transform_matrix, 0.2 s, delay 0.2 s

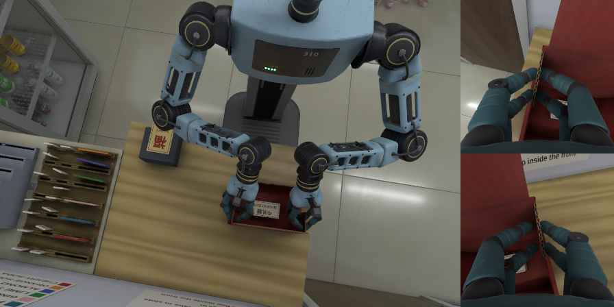R 506 -98 1008, 69 -13 -71, -23 -97 -4, 7, tips 18 -14 131, 19 10 131, -19 16 131, -19 -5 131. L 508 98 1009, 70 11 -71, 18 -98 3, 0, tips 19 9 131, 19 -6 130, -19 -11 130, -19 4 129. Base. Camera 531 -107 1919, -21 -3 -98, -12 99 0
right matrix: 0.689 -0.226 0.688 0.506 -0.185 -0.974 -0.134 -0.098 0.700 -0.035 -0.713 1.008; gripper: 0.007; thumb: 0.018 -0.014 0.131; index: 0.019 0.010 0.131; middle: -0.019 0.016 0.131; ring: -0.019 -0.005 0.131
left matrix: 0.694 0.184 0.696 0.508 0.154 -0.982 0.105 0.098 0.703 0.034 -0.711 1.009; gripper: 0.000; thumb: 0.019 0.009 0.131; index: 0.019 -0.006 0.130; middle: -0.019 -0.011 0.130; ring: -0.019 0.004 0.129
base: 0.000 0.000 0.000

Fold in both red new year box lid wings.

right matrix: 0.458 -0.197 0.867 0.506 -0.180 -0.975 -0.127 -0.085 0.871 -0.098 -0.482 0.989; gripper: 0.000; thumb: 0.018 -0.003 0.127; index: 0.019 -0.007 0.123; middle: -0.019 -0.002 0.124; ring: -0.019 0.008 0.124
left matrix: 0.461 0.177 0.870 0.508 0.171 -0.979 0.109 0.111 0.871 0.098 -0.482 0.989; thumb: 0.019 -0.002 0.126; index: 0.019 0.007 0.123; middle: -0.019 0.002 0.125; ring: -0.019 -0.006 0.124
